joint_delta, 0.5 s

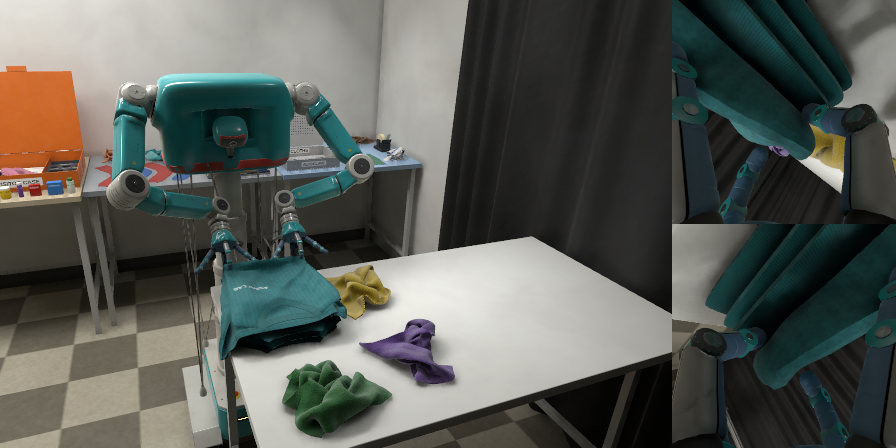R joints 49 19 -106 104 -6 -92 118, 353 -68 886, 76 1 -65, 65 1 76, 45, tips 0 -29 123, 94 0 111, 0 30 123, -94 0 110. L joints 31 37 -91 113 -20 -82 103, 352 159 886, 76 -1 -65, -65 0 -76, 45, tips 0 29 123, 90 0 114, 0 -30 123, -96 0 109. Torso joints 625. Base. Camera 1724 -276 1615, -85 35 -39, 37 93 3

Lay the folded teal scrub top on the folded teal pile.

R499501500505499495499503t500496501i503500497m500500500r498500498 L499501500504499497499503t500504501i503500497m500501500r499500500 B500500500
